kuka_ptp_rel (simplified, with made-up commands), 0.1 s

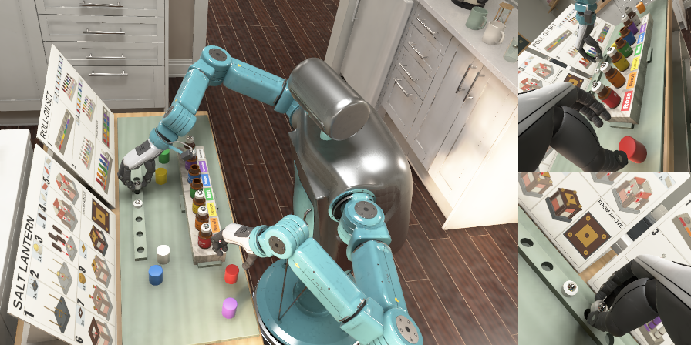R joints 125 24 -99 95 69 -67 67, 642 -52 59, 7 1 -100, 98 18 7, 16, tips 16 31 124, 21 61 125, 4 62 125. L joints 106 83 -61 133 105 -69 7, 434 248 99, 5 -6 -100, -68 73 -7, 50, tips 16 -14 124, 22 -79 125, 4 -79 126. Torso joints 135. Base. Camera 641 880 996, -25 -69 -68, -97 22 13

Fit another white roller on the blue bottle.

R: PTP_REL {A1 1.63, A2 0.90, A3 1.60, A4 1.56, A5 1.96, A6 -1.58, A7 -1.08}
R: GRIP(1.7)
R: SET_thumb({thumb_x -0.1, thumb_y -2.0, thumb_z 0.6})
R: SET_index({index_x 0.1, index_y 2.2, index_z 0.9})
R: SET_middle({middle_x -0.6, middle_y 1.4, middle_z 0.6})
L: PTP_REL {A1 -0.98, A2 0.40, A3 -0.53, A4 0.09, A5 -0.08, A6 0.98, A7 -1.37}
L: GRIP(49.5)
